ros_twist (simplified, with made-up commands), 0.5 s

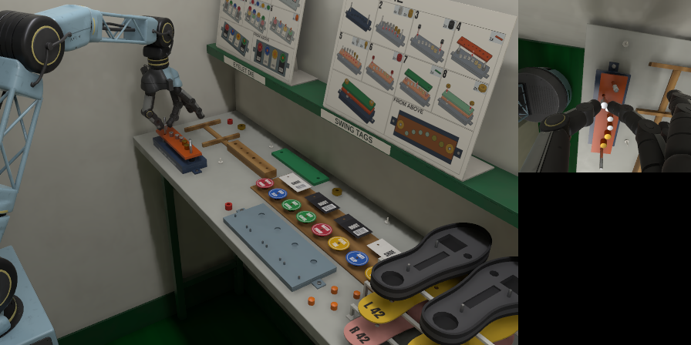R 689 359 97, 0 0 -100, 100 3 0, 9, tips 0 -18 176, 30 109 169, 0 14 179, -30 109 168. Base. Camera 68 -1015 783, 50 70 -51, 81 -58 -1

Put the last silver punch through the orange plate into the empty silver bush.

twist: {linear: {x: -0.002, y: 0.004, z: -0.009}, angular: {x: 0.00, y: 0.00, z: 0.00}}
gripper: {position: 0.000}
thumb: {thumb_x: 0.000, thumb_y: 0.000, thumb_z: 0.000}
index: {index_x: 0.000, index_y: 0.000, index_z: 0.000}
middle: {middle_x: 0.000, middle_y: 0.000, middle_z: 0.000}
ring: {ring_x: 0.000, ring_y: 0.000, ring_z: 0.000}
cmd_vel: {linear: {x: 0.000, y: 0.000}, angular: {z: 0.000}}
